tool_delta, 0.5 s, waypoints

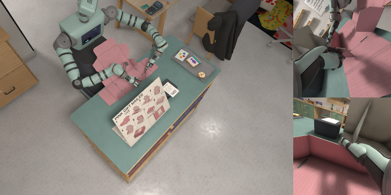R -13 1393 851, 46 86 24, 59 -9 -80, 0, tips 54 80 67, 19 68 88, 4 71 93. L 105 1377 990, -8 99 -15, 57 17 81, 0, tips 28 -65 79, 22 -91 103, 4 -34 54. Base. Camera 2239, 5 89 46, 100 -5 0

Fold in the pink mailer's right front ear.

R496500509503502501500t499500500i500500500m501500500 L512431512500499488500t500500500i503497498m500500500 B500501500
